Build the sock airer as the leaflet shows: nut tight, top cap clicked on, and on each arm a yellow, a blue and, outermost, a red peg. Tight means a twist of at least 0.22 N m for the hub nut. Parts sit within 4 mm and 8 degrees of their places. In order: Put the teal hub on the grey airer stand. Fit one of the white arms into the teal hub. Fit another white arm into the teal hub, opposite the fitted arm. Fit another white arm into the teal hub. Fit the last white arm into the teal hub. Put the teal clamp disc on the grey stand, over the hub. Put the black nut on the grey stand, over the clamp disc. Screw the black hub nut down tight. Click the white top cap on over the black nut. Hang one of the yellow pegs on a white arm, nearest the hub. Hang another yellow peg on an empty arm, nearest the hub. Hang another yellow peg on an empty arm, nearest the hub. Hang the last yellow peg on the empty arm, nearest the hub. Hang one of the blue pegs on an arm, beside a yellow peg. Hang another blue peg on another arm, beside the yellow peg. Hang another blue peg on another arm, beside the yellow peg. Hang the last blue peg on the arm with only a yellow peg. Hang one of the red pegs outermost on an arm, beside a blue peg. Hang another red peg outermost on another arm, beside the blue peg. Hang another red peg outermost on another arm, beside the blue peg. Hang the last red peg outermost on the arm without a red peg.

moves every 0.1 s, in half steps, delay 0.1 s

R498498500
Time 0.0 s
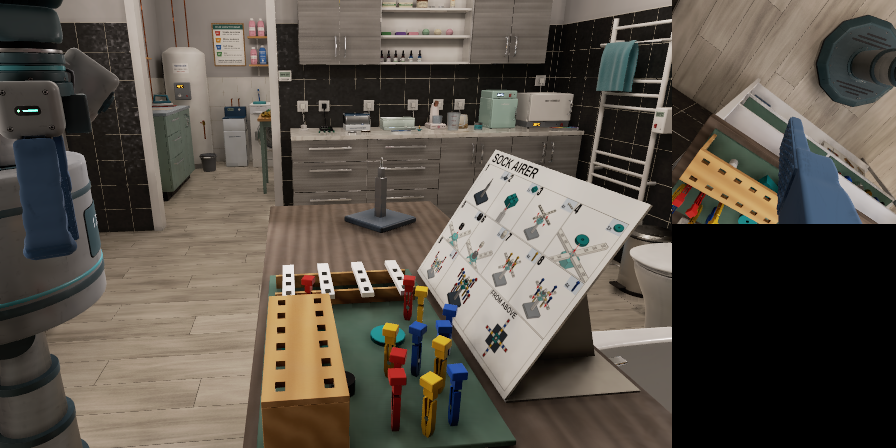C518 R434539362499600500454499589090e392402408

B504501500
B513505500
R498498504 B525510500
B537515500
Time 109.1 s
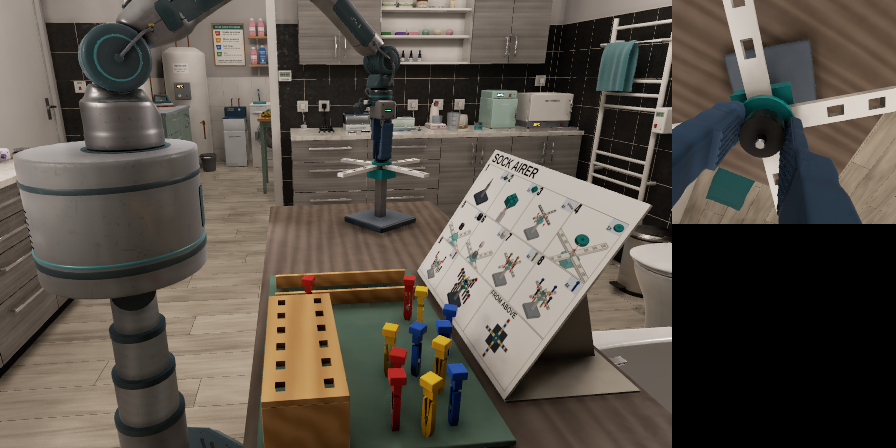C518 R536555573499600500493500600034e469434534

R514496493500612498500
R514496491500612498500
R511496487500610498500
R509494486500610498500
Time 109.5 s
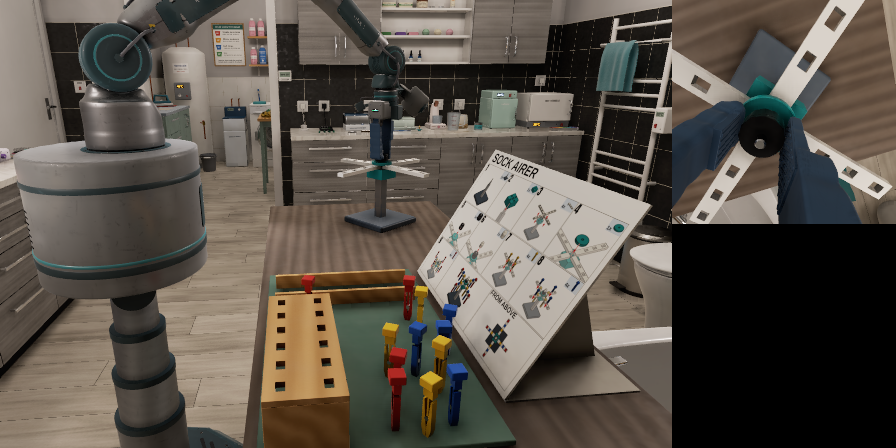C518 R539555572500600500568500573034e471436533

R507496484500612498500
R503496482500612500500
R499496480498612500500
R495496480498612500500
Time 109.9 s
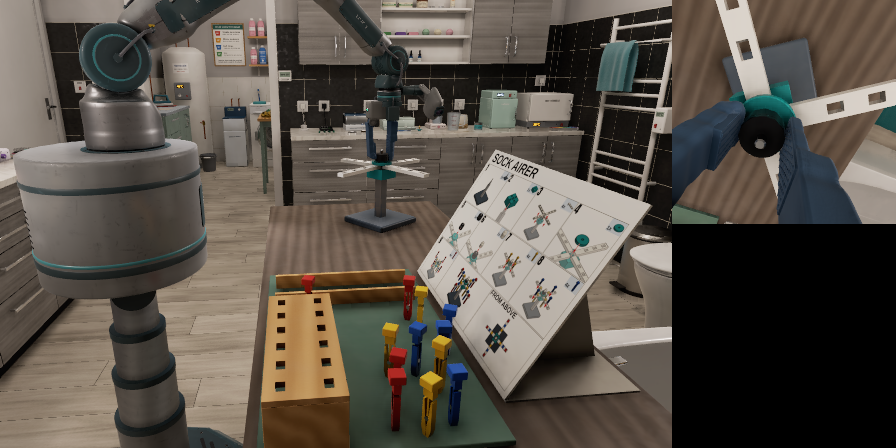C518 R541555569500600501600500501034e471435531

R493496482498608500500
R491496486498588502500
R492496490500564502515
R494496494500534500512
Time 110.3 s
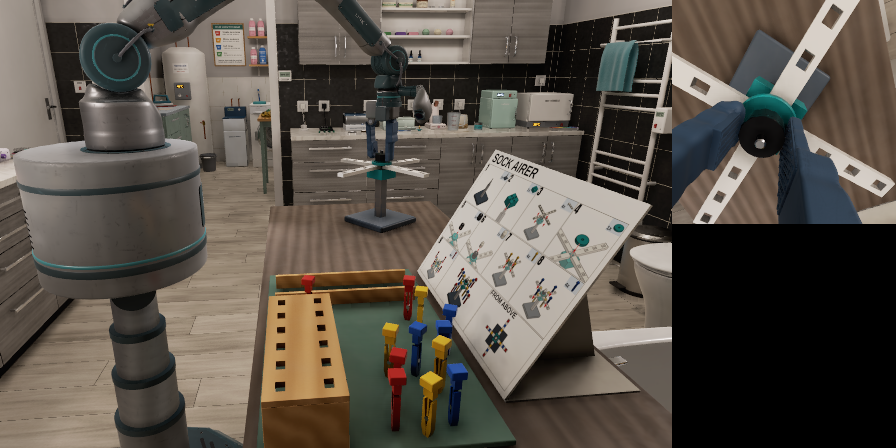C518 R540555566500600500577500436034e471434530

R496494496498512500500
hold
hold
hold
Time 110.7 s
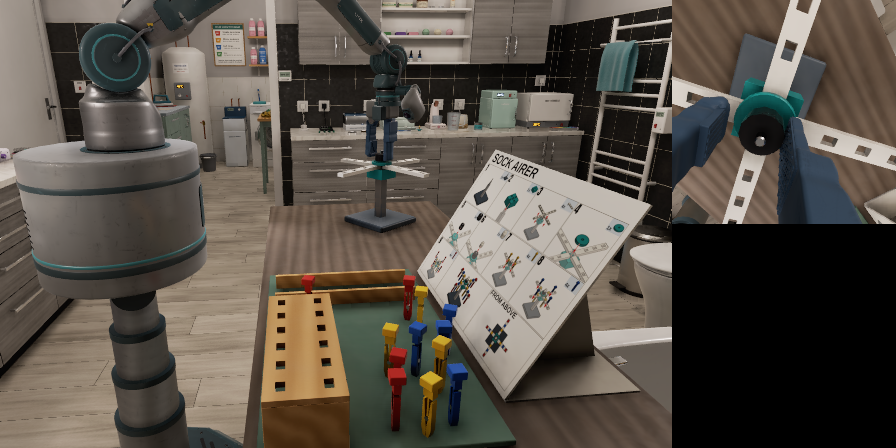C518 R540554566501600499570499429046e471434530

hold
R500498496
R504498496502496500500
R506496498500476500500
R504496504500450500500
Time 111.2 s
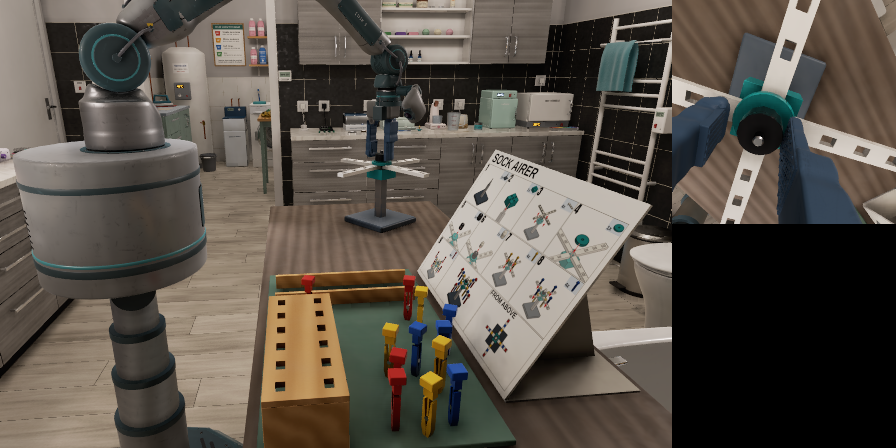C518 R541555565500600500572499431046e471434530

R503498514500418500500
R503498518500394500500
R503496520500382500500
R497496520500380498500
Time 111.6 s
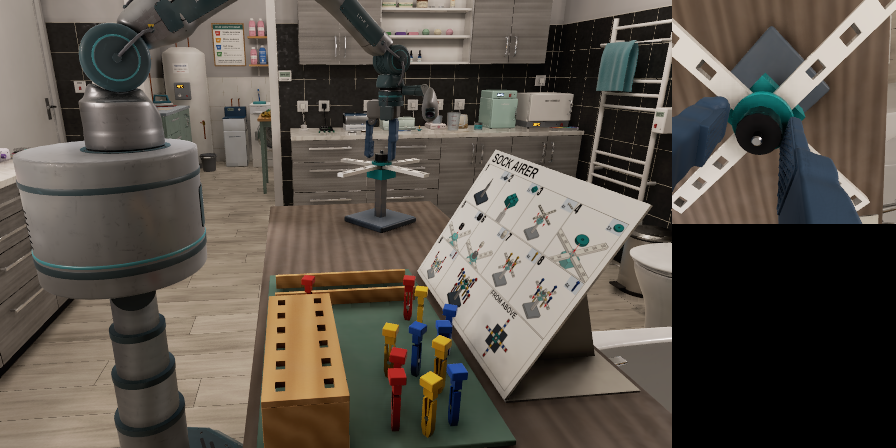C518 R542554568500600499599500487046e472436532

R491498520500380498500
R487498519500380500500
R485498515500380500500
R480498511502380500500
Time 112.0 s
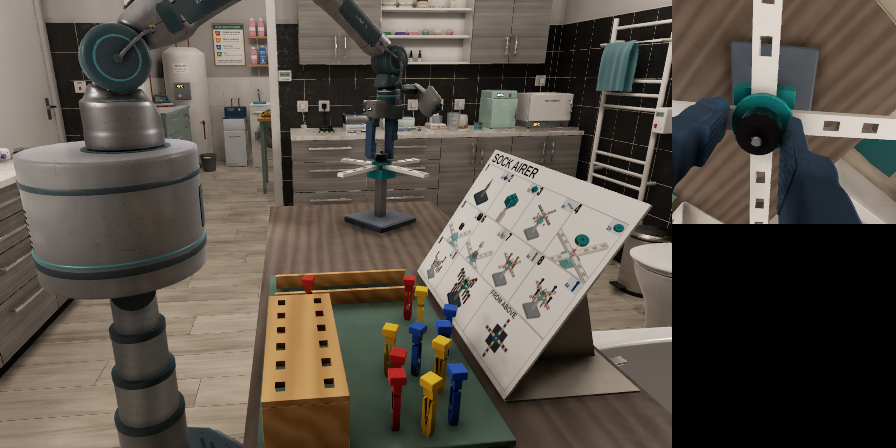C518 R541554573500600499574500568046e471436534

R476496507502380500500
R476496503500380500500
R478496499500380500500
R478498495500380500500
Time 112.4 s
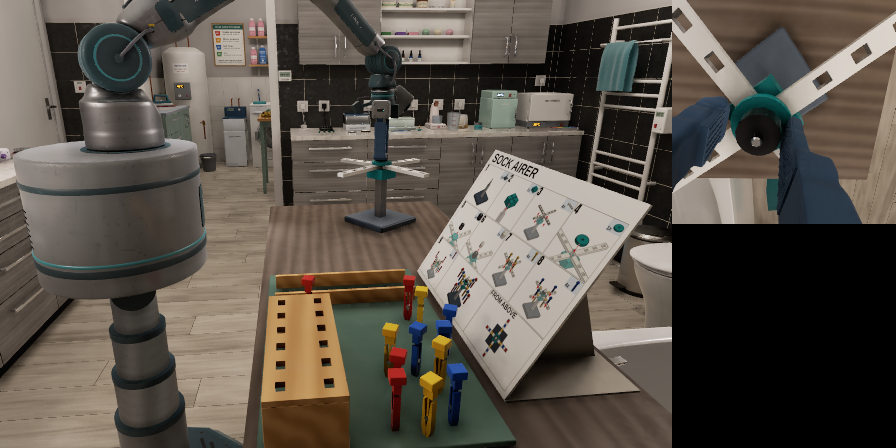C518 R536554574501600500495500600046e469434534

R479498489500380500500
R481498485500380500500
R485496481500380500500
R489498478500380500500
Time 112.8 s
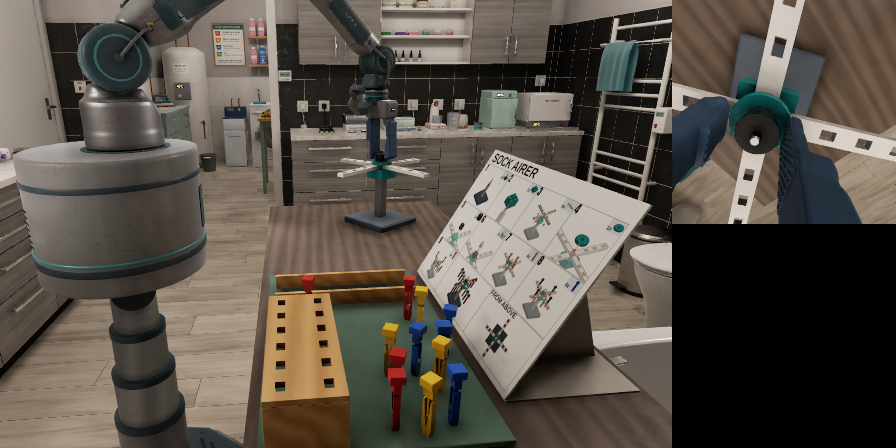C518 R532555572501600500420500561046e467430533

R493498476498380500500
R497498476498380500500
R503498478498380500500
R507498478498380500500
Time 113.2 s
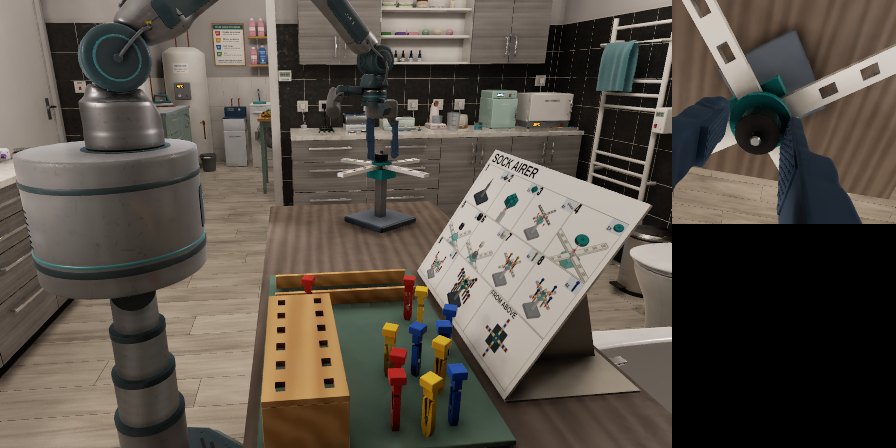C518 R532555567500600501402500478046e467429531

R511496481498380500500
R513496483498380500500
R518498489498380500500
R520498491498384498500
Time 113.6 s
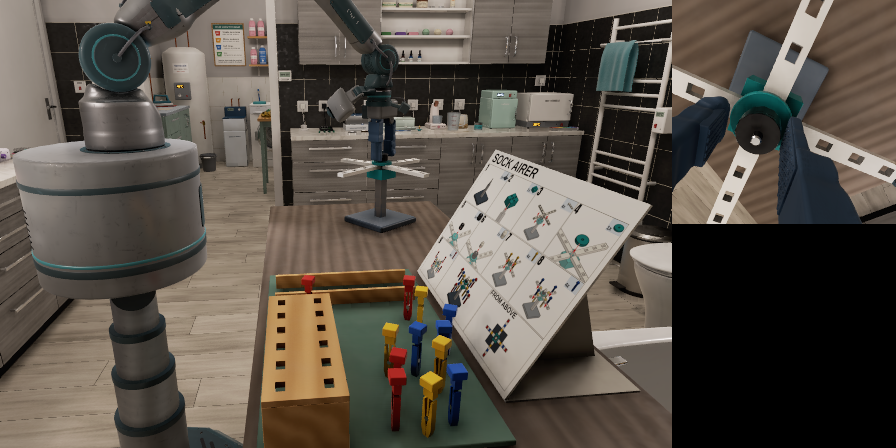C518 R534554564499600500454500411046e469430529

R516498495500404498500
R510498500500430500500
R504498504500462500500
R498498506
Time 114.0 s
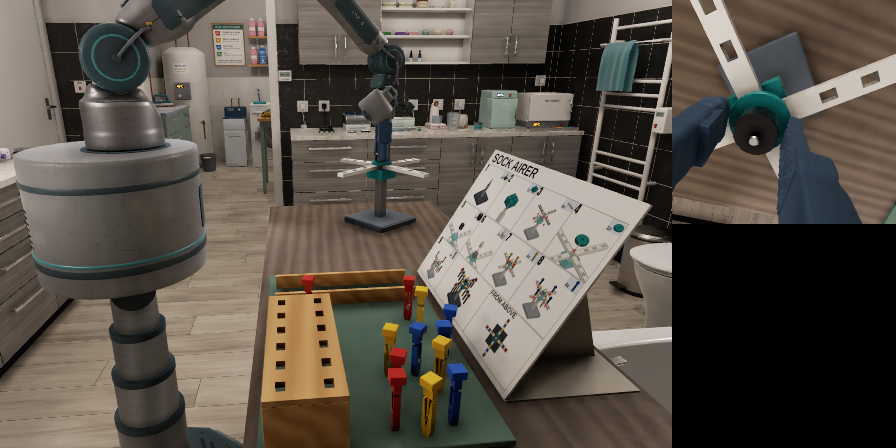C518 R538555564499600500515500401046e470432529

R496496506
R496496502500500498460
R498496500500500498460
R498496500500500500460
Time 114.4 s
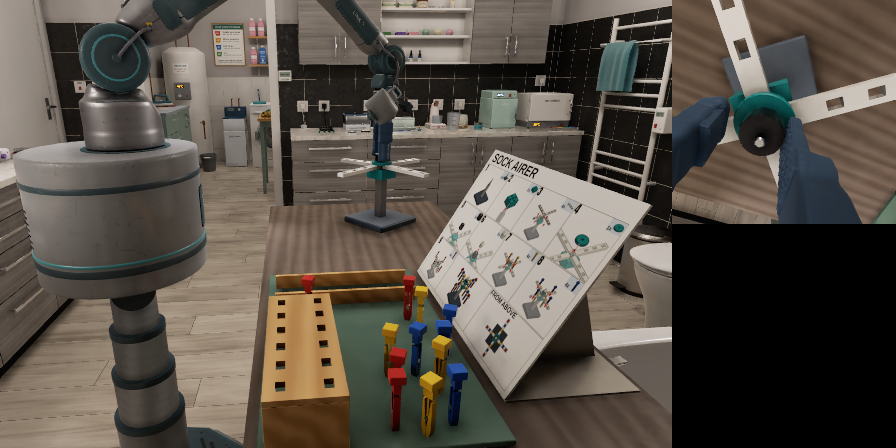C518 R538555564500600500518500402038e470432530

R498496498500502500490
R498496498500502500490
R498496498500500500490
hold
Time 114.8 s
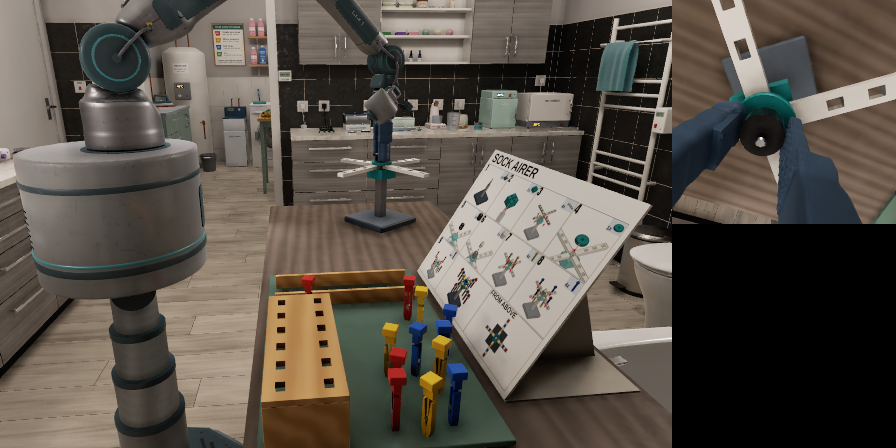C518 R538555565500600499518499402034e470432530

hold
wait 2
R496496498500522500500
R492496498502548500500
R486496499502578500500
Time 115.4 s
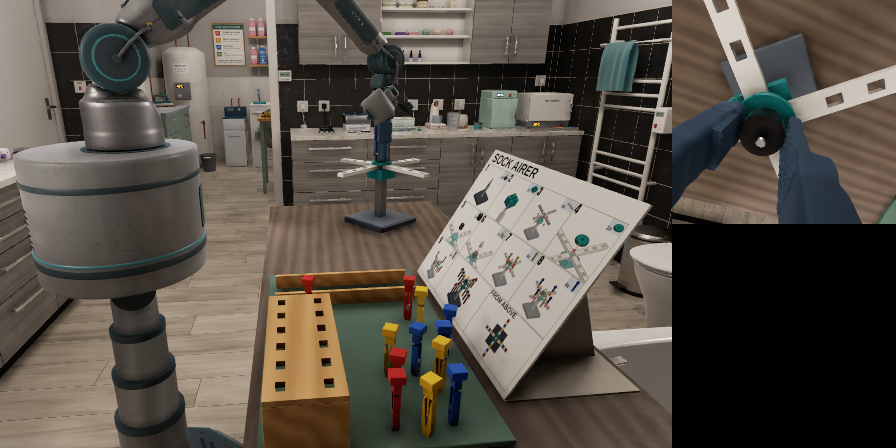C518 R537555564500600499501499400034e470432530

R484496501502600500500
R484498505502610500500
R484498507502610502500
R486498511502610502500
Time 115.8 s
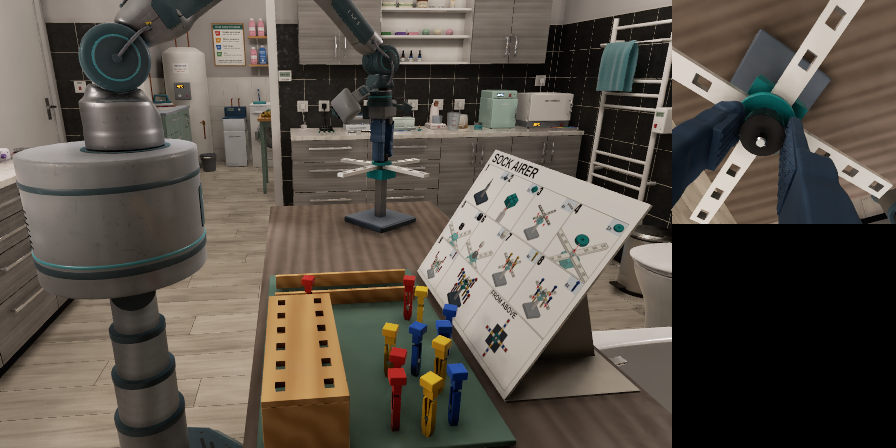C518 R534555565500600499432499426034e468430530

R489498513504612500500
R493498514504612500500
R495498514504612500500
R499498514502612500500
